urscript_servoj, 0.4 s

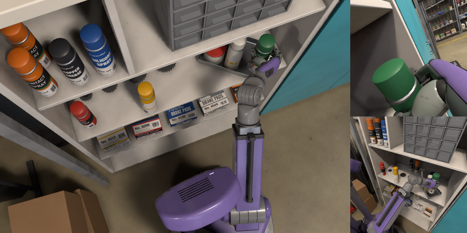R joints -28 133 10 -34 -70 100, 586 183 279, 75 50 -43, 55 -83 -1, 54, tips 14 13 122, 21 82 123, 4 82 123, -13 82 119, -28 80 106. Torso joints 422. Camera -100 214 1513, 25 13 -96, 41 -91 -1
servoj([-0.4905, 2.3126, 0.010, -0.5930, -1.2284, 1.7530])
rq_move(107)
set_thumb([0.014, 0.013, 0.122])
set_index([0.021, 0.082, 0.123])
set_middle([0.004, 0.082, 0.123])
set_ring([-0.013, 0.082, 0.119])
set_little([-0.028, 0.080, 0.106])
set_torso([0.422])

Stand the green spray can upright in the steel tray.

servoj([-0.1688, 2.1840, 0.013, 0.0389, -0.9673, 1.2650])
rq_move(148)
set_thumb([0.017, 0.050, 0.111])
set_index([0.020, 0.067, 0.123])
set_middle([0.004, 0.069, 0.120])
set_ring([-0.012, 0.076, 0.119])
